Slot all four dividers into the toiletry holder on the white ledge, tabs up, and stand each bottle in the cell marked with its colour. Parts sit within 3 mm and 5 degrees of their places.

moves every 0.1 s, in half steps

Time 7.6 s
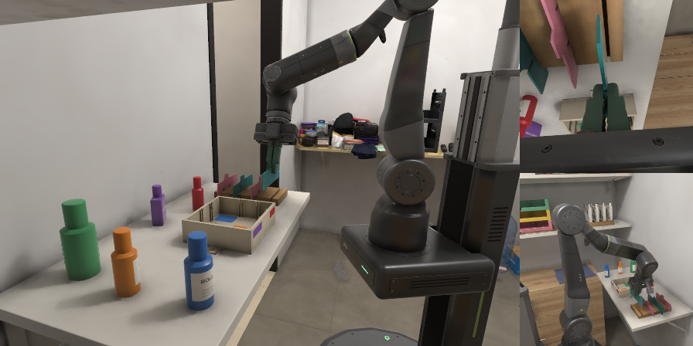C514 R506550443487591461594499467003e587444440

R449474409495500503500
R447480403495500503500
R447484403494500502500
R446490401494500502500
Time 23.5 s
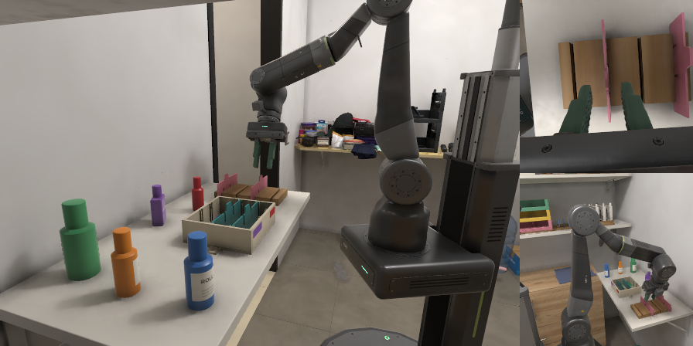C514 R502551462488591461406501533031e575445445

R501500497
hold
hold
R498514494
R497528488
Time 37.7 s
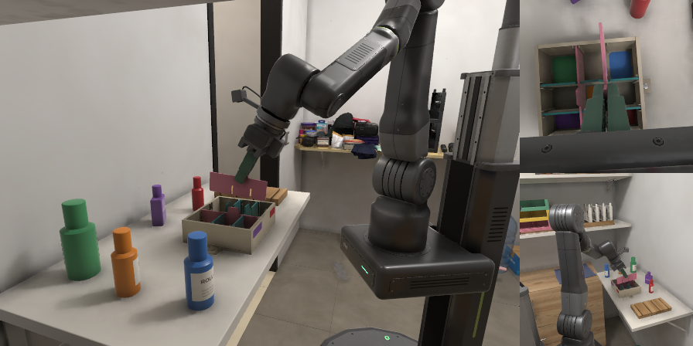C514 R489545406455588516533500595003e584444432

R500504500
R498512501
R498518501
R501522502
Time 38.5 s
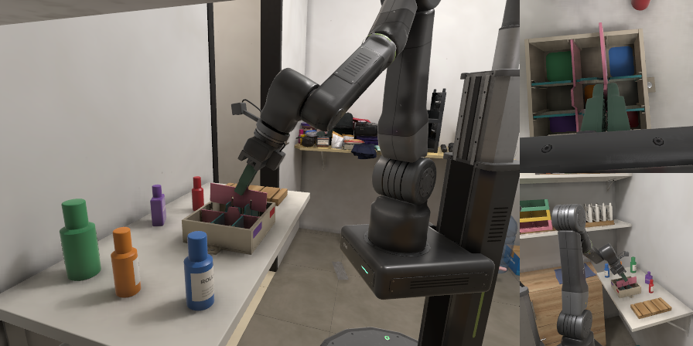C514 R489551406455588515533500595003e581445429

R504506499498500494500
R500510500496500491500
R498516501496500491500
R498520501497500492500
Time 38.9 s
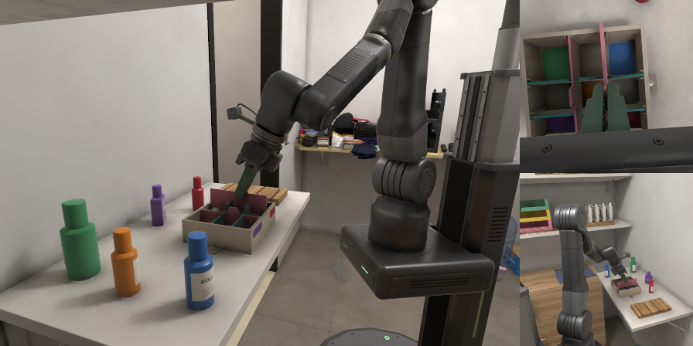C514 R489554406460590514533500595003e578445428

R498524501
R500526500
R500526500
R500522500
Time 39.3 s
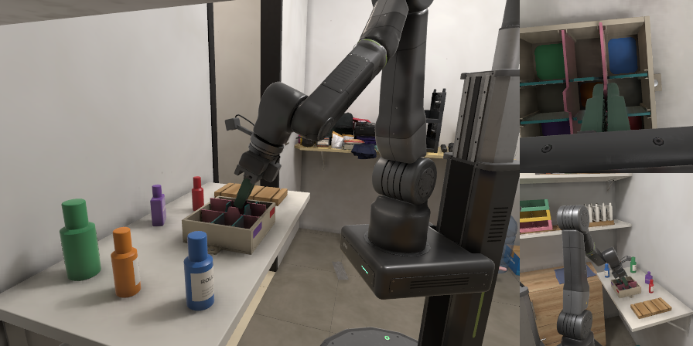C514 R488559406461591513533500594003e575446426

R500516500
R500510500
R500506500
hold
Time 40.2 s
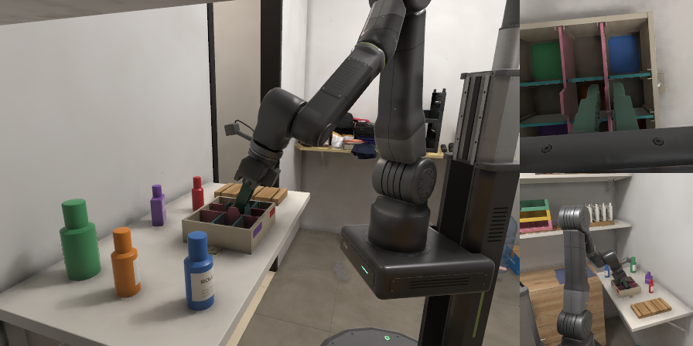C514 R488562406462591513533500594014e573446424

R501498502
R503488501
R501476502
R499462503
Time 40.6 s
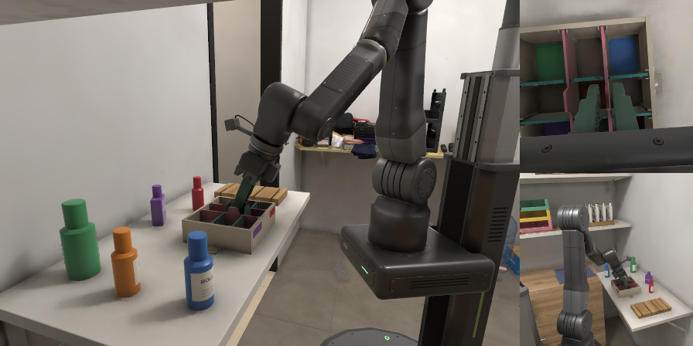C514 R488558406462591513533500594014e574446425

R496452508500498500526
R483450521501494502500
R470456537501488502500
R455464552499480503500
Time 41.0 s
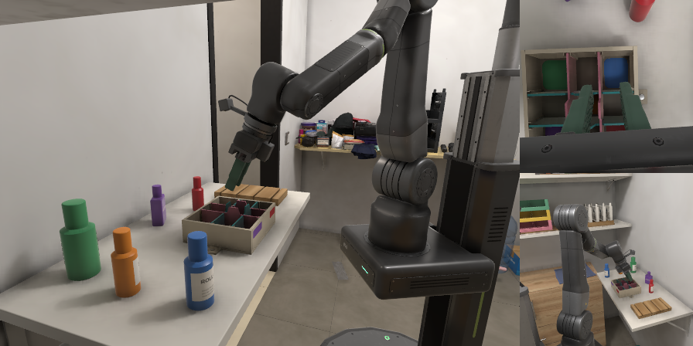C514 R483548412460591511526500596038e579445430

R446470563501476504500
R443478567502474506500
R444486564502472506500
R445492558502472506500
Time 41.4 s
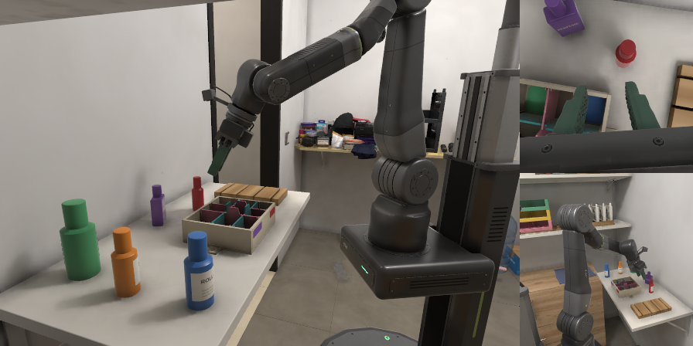C514 R473545424456590503509501600040e577445433

R451498552502476506500
R465502538502484503500
R478506522501492502500
R490504507
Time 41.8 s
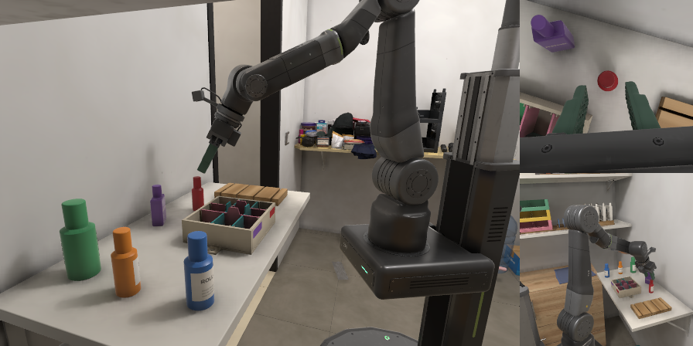C514 R464545433453588498496500600040e571446434

hold
hold
hold
R496512501
R488524501
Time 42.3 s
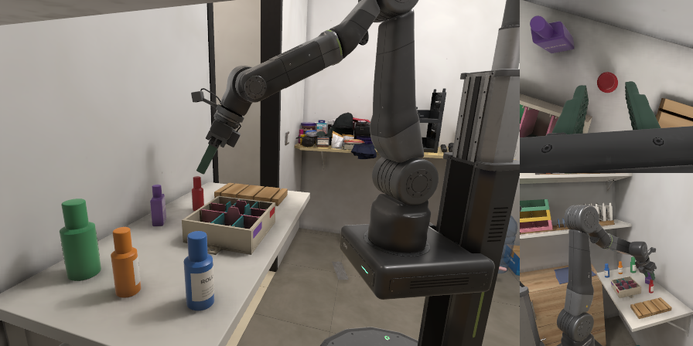C514 R464546432453588498496500600040e570446434

R486532500
R484532498
R487528499
R490518499
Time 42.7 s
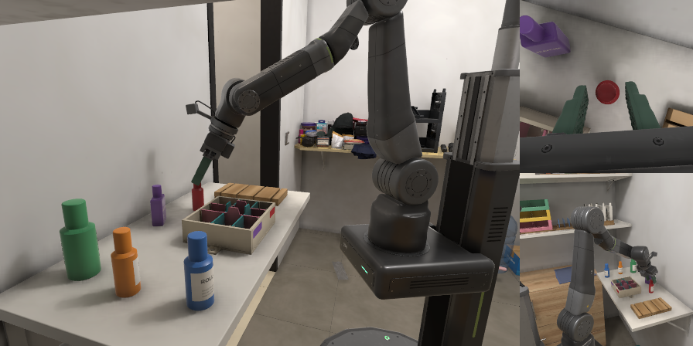C514 R460553432453588498496500600040e563448432

R496508501
hold
hold
R503498501500500500461
hold
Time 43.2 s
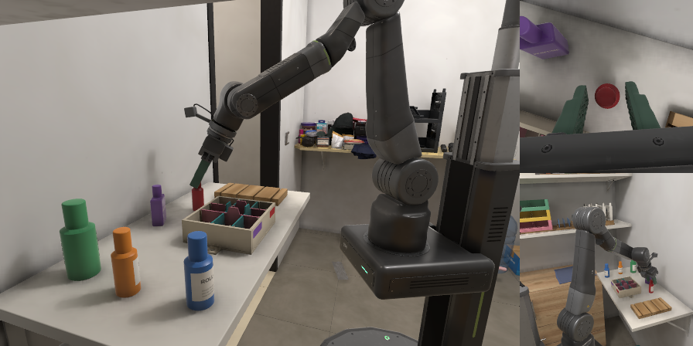C514 R459554432453588498496500600039e562449432

hold
hold
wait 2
R502496499
R502484499
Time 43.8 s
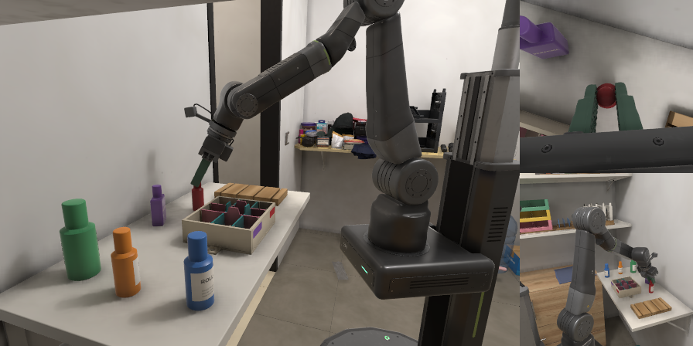C514 R459554432453588498496500600018e562448432

R502468499
R508450497
R516436492
R539434479500496500500
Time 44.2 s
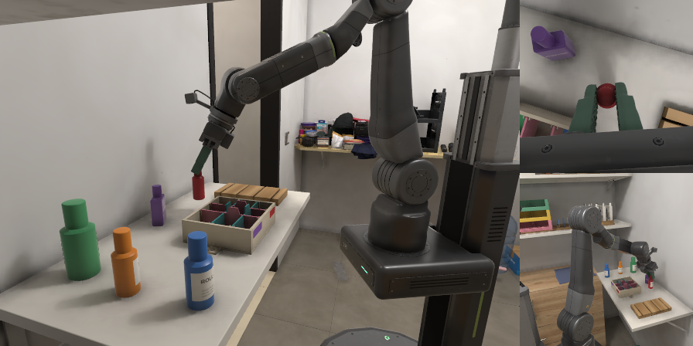C514 R461545431453588498496500600018e568447433

R563440465500494500500
R583452452500492500500
R592466446500490500500
R595480444500490500500
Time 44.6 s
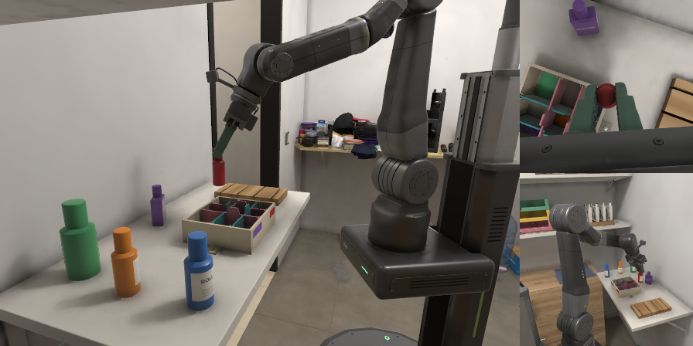C514 R474535423453588496491499600018e587444436

R595490444499490498500
R592502446499490498500
R582512453499492498500
R556518465497494499500
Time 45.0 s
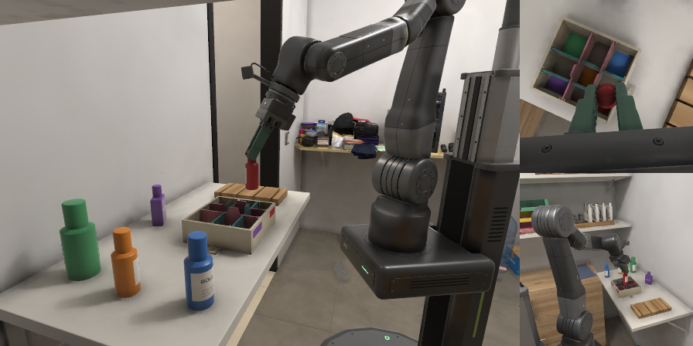C514 R496534410454588493484499599018e602444444

R530520480
R510514493500498500500
R502506499
hold
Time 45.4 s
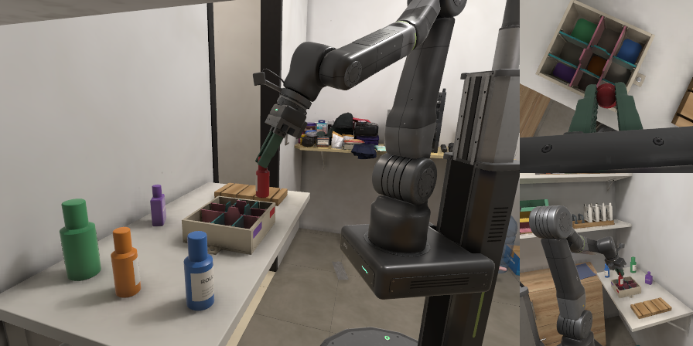C514 R500537408454588491482500598018e603444445

R500500500
hold
hold
hold
R498500501
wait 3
R500510500
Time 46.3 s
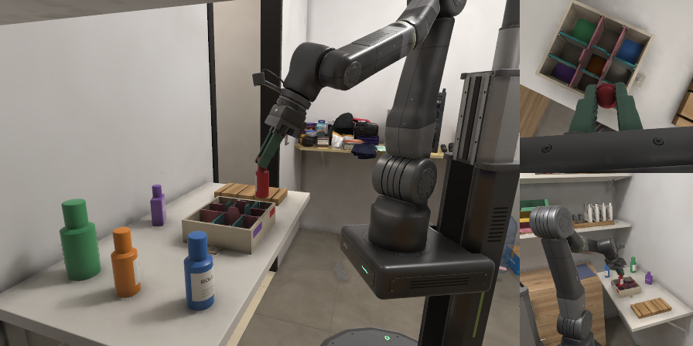C514 R500537408454588491482500598018e603444445

R500524500
R501536502
R501544502
R500546500
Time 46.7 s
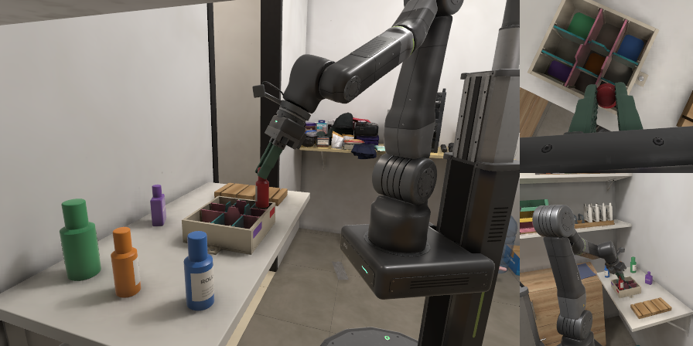C514 R500543408454588491482500598018e599444443

R500544500
R500534500
R502526499
R500516500
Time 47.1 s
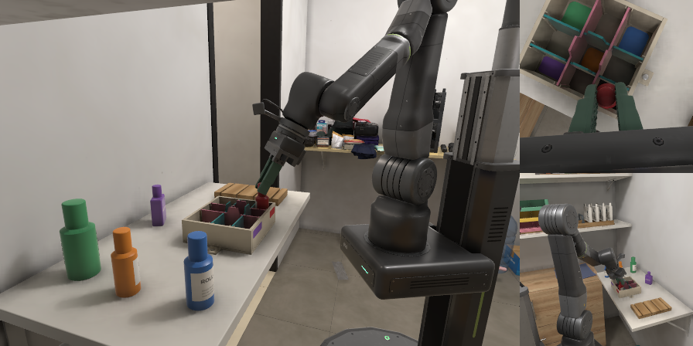C514 R500552408454588492482500598018e594444439

R500510500
hold
hold
hold
R501502502500500500510
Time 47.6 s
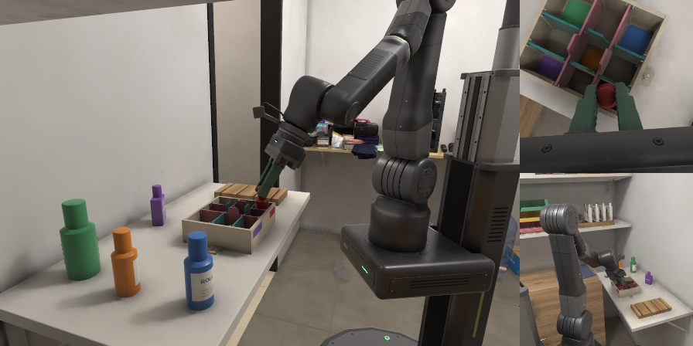C514 R500553408453588491482500598018e593444439

hold
hold
hold
hold
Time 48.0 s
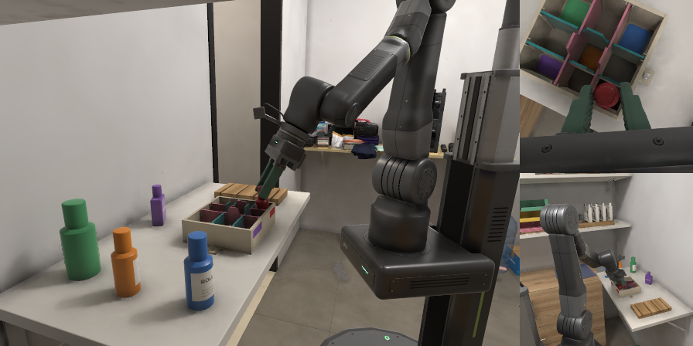C514 R500554408453588491482500598028e593444439

hold
R500492500
R500480500
R499468496
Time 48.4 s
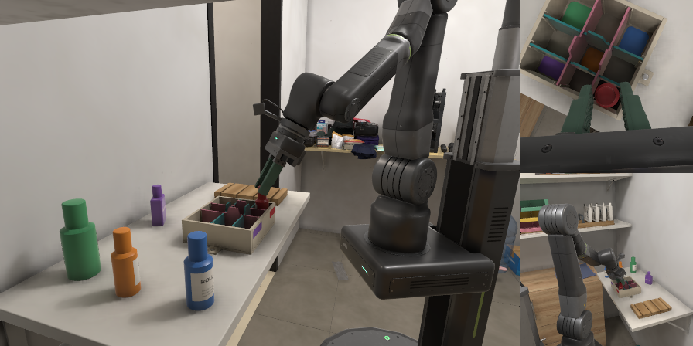C514 R500552408453588491482500598028e595444440

R498456489
R493450471500498500517
R486452447500492500500
R481460424500488500500
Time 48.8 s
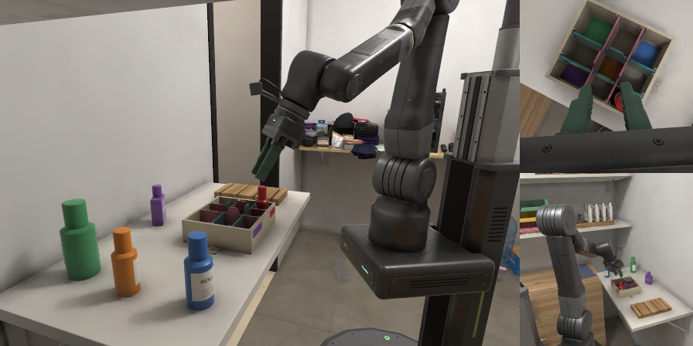C514 R498540399454588490478500598041e597444441

R479472411500486500500
R476482403498484501500
R475488401498482501500
R475492401498480501500
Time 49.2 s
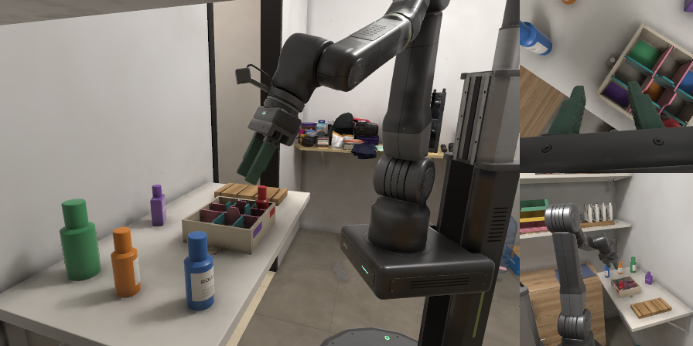C514 R493537381455588485468500595045e589444434

R476496403499480503500
R474500404499480503500
R473504402497482502500
R474510407497484502500
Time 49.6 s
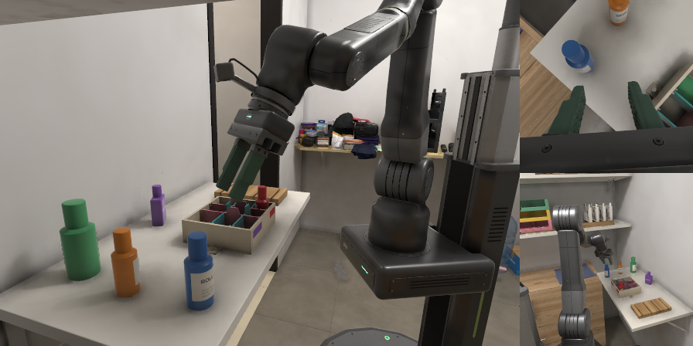C514 R487537357456587477454500589045e579446423

R476516417498484501500
R478516438498488501500
R484514462498494501500
R492510484
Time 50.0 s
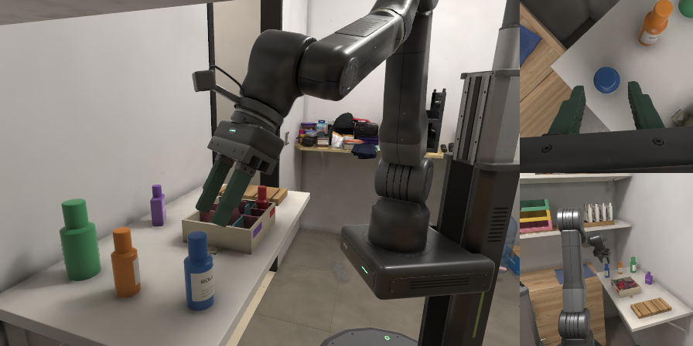C514 R482541345458587474447500585045e572449413

R498504497
hold
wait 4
R502498503
hold
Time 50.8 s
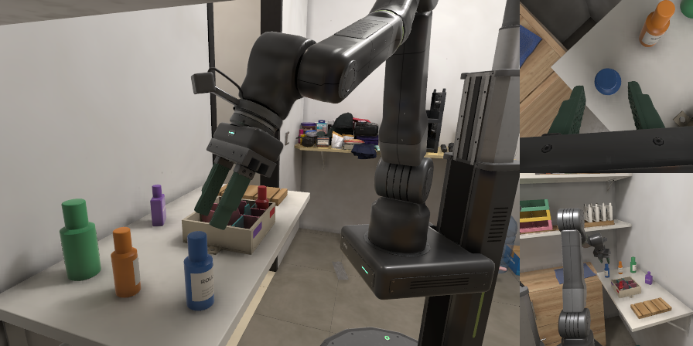C514 R482541344457587474448500585045e571449412

R502498503
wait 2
R494512499
R487526494
R482536491
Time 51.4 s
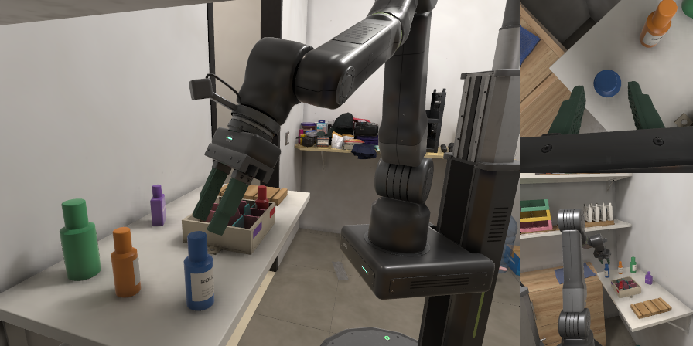C514 R481544344457587474447500585045e569450410

R482538491
R486532493
R489520495
R496508498
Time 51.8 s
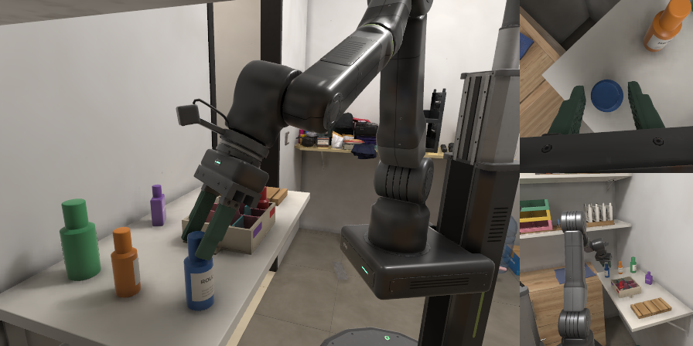C514 R478551342458587474448500585045e565453406

hold
hold
R501498502500500500460
R501498502500500500460
R501498502500500500460
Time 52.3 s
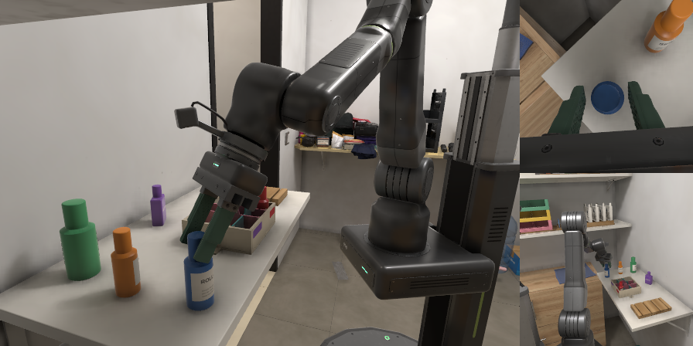C514 R477552342458587474448500585045e565453405

hold
hold
R502498503500500500472
R501496504
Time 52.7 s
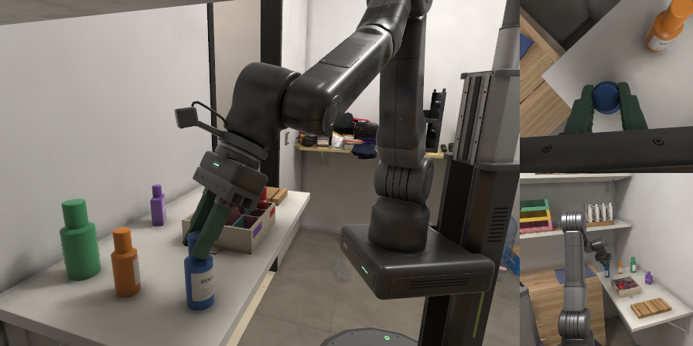C514 R477551342458587474448500585025e565453405

R499486503
R501470504
R502454513
R503444529
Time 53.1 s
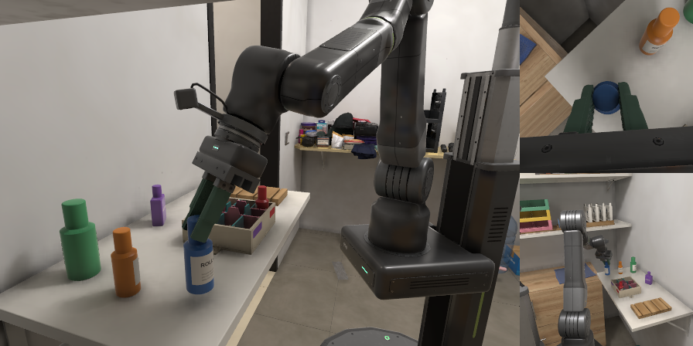C514 R477545343458587474448500585025e566452408

R502444557498502501500
R502448583500506500500
R503458602500508500500
R502468607500510500500
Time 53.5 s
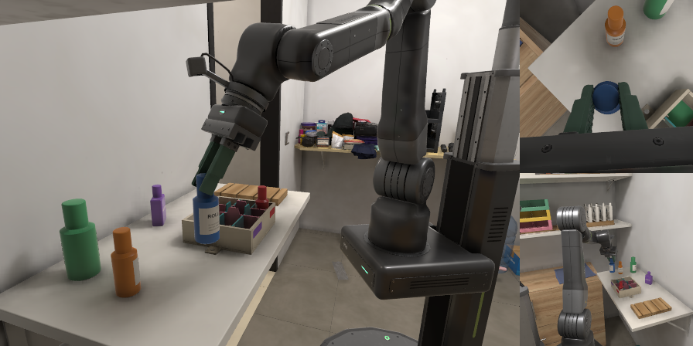C514 R478535362456586475451500587025e574447420

R503476609500510500500
R503480609500510500500
R502484611500510500500
R502488611503510501500
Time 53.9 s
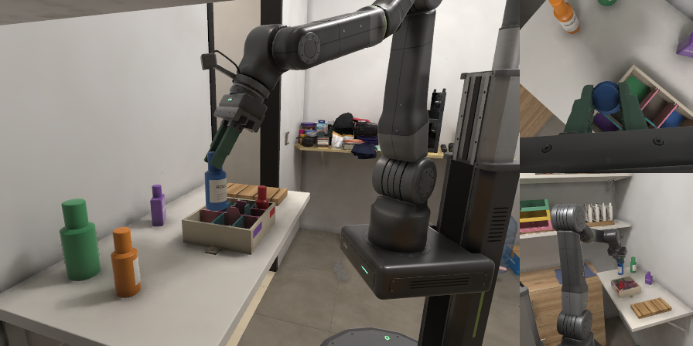C514 R478531382455586478457501590025e582444431

R502494611503512501500
R501498610500512500500
R501504603500510500500
R502510593502508499500
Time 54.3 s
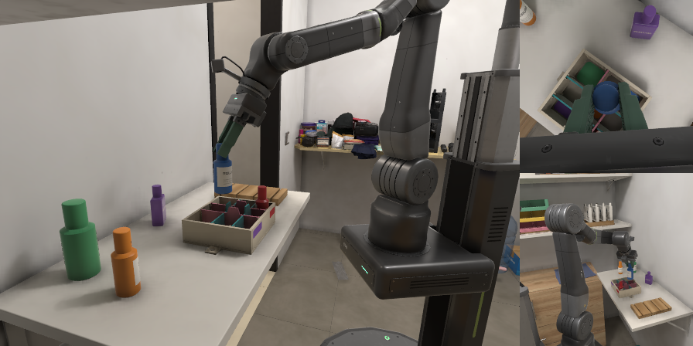C514 R479531408453587482464500593025e589444436

R500514565502506499500
R500516536
R500512514501502502500
hold
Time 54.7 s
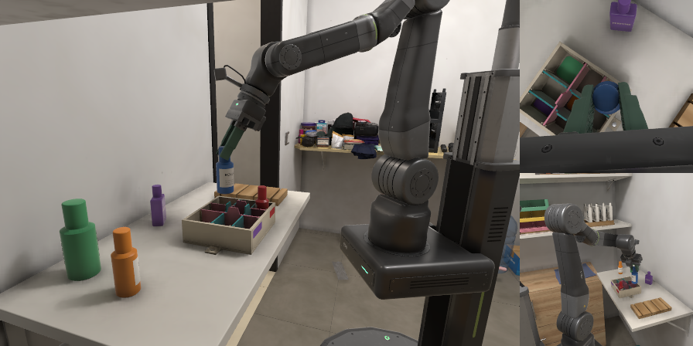C514 R479534415453587484467500594025e589444437

hold
R502498499
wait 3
R501500497
hold
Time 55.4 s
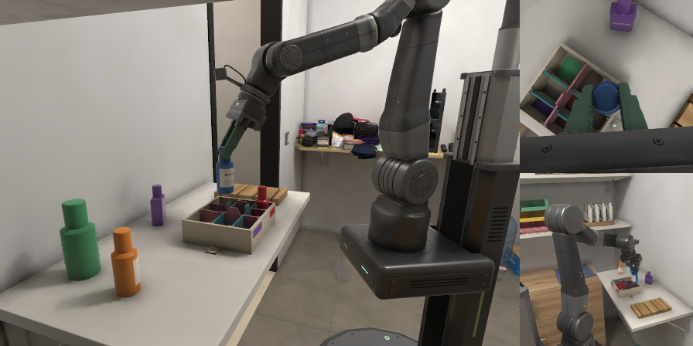C514 R479534415453586484467500594025e589444437

hold
hold
R500510500
R498522501
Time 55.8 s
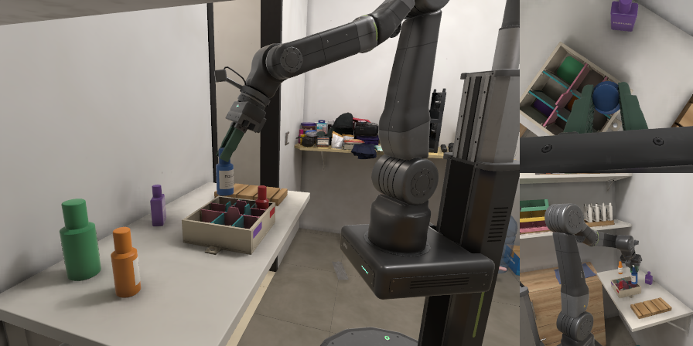C514 R479536415453586484467500594025e589444437

R498536501
R500544500
R502546499
R503542501
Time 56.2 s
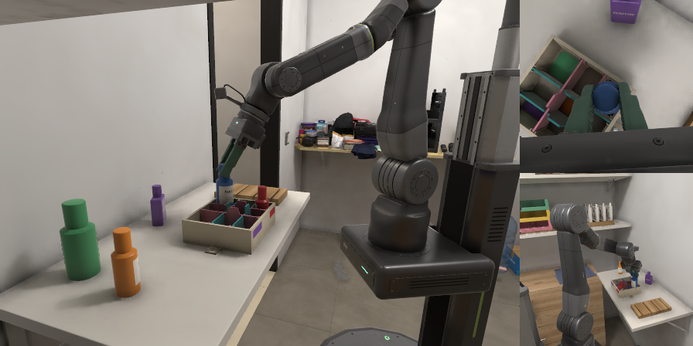C514 R478545415453586484467500594025e584444435

R501534502
R501526502
R501516502
R500508500
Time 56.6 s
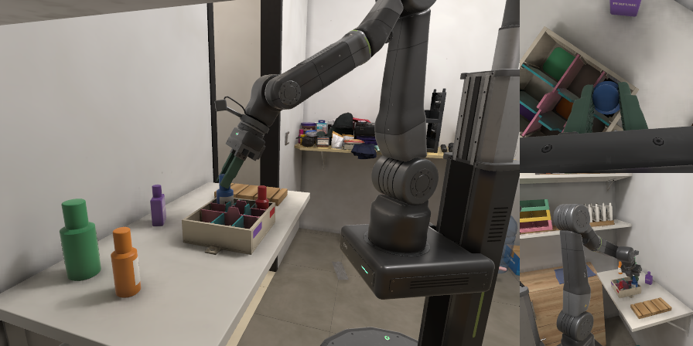C514 R478550415453586484467500594025e580444434

R500502500
hold
hold
R503502501500500500510
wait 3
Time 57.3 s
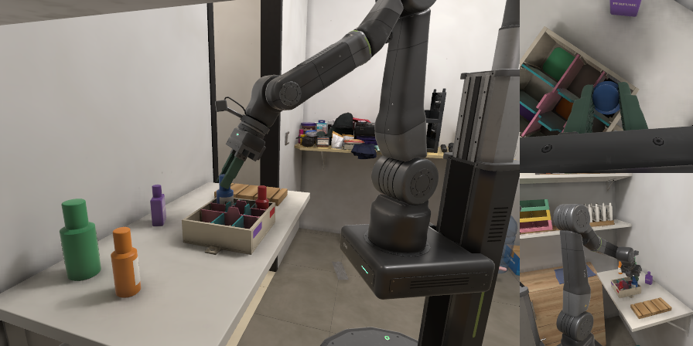C514 R478550415452586483467500594031e580444434

R500500500
hold
R500490500
R500478500
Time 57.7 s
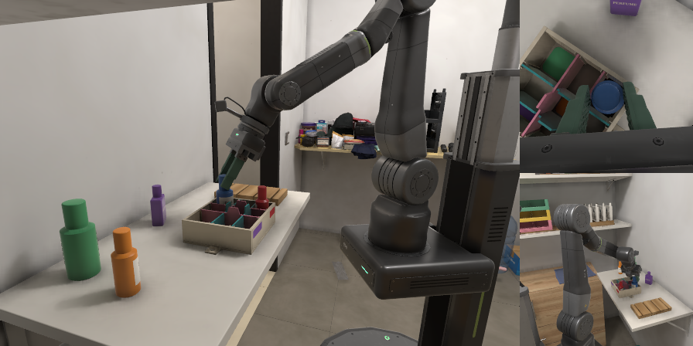C514 R478550415453586484467500594035e580444434

R498464501
R496454501
R477454501500496500506
R448464501500490500500
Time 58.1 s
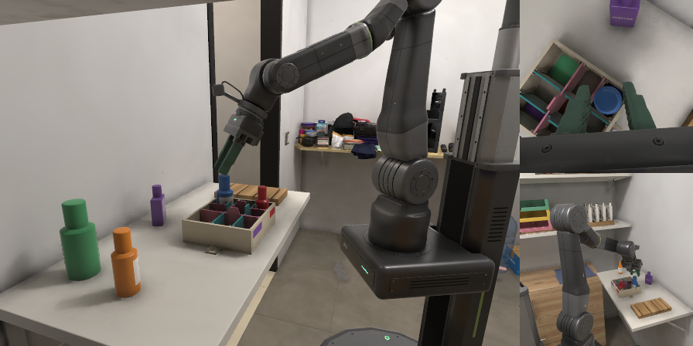C514 R477542415453586483466500594035e583444435

R421480500499484498500
R405496501500478500500
R399512500500476500500
R405524498500480500500
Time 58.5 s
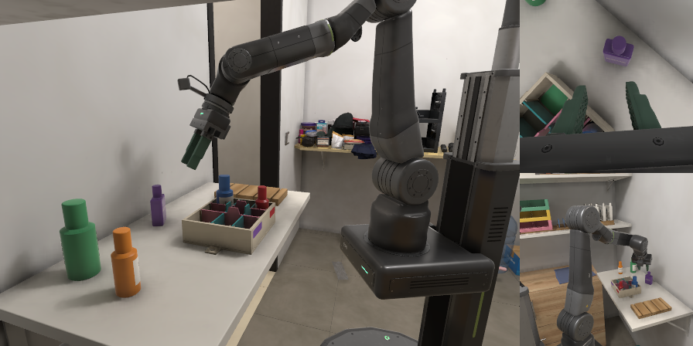C514 R457540415456587476452500588041e566447432

R427528496500486500500
R456524496499492503500
R481514496499496503500
R496504498
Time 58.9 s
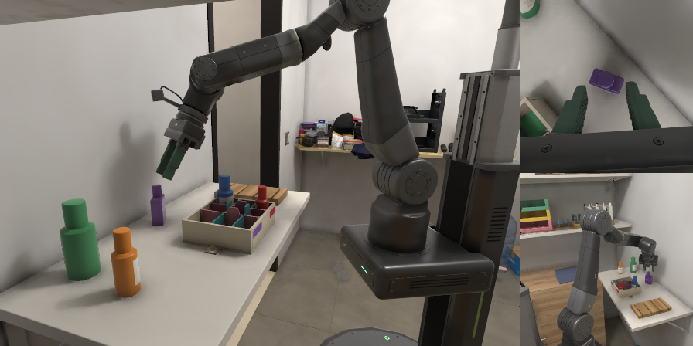C514 R445545414458587473445500584041e553452431

hold
hold
hold
R495512496
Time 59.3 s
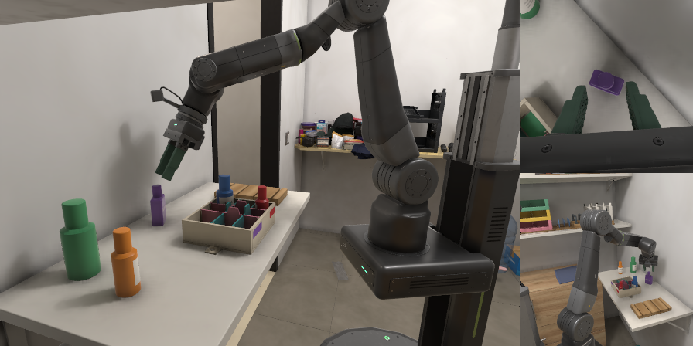C514 R445545414458586473446500584041e553452431

R490524492
R486532490
R485532488
R489528491
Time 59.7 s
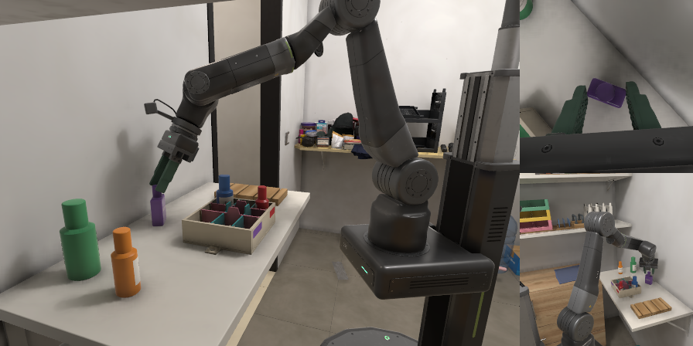C514 R441552412458587473446500584041e547454429

R494520494
R498508497
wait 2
R501498502500500500460
hold
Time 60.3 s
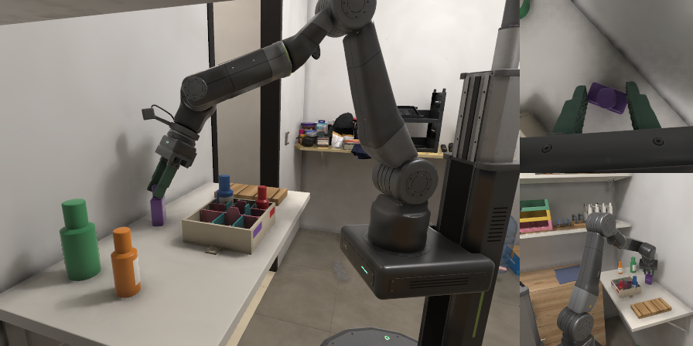C514 R441554411458587473446500584041e545455428

hold
R503498501
hold
hold
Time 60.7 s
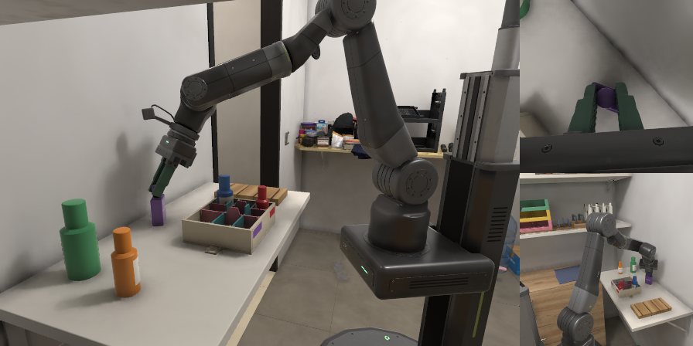C514 R441554411458587473446500584019e545455428

R501496502
R501484502
R504468499
R511452495500502500500
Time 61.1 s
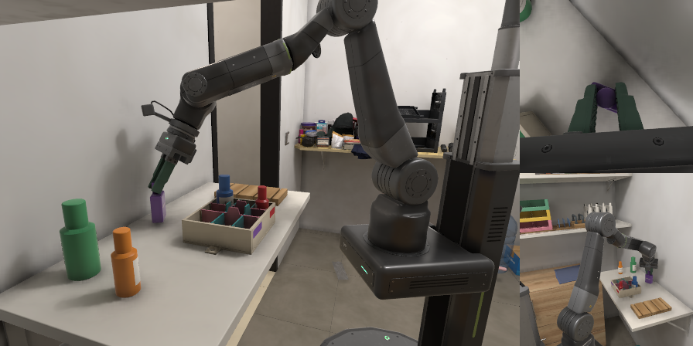C514 R441551411458587473446500584019e547455429

R524442489500504500500
R548440478500508500500
R570446465500516500500
R585456458500522500500
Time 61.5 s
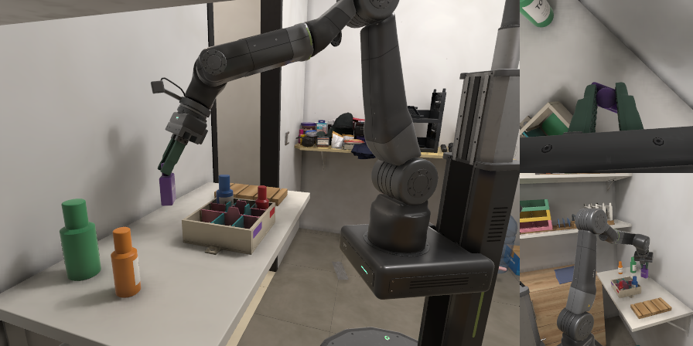C514 R450539406456587476452500588019e560449429

R591466456500524500500
R591476456500524500500
R593482455500526500500
R593488455499526498500
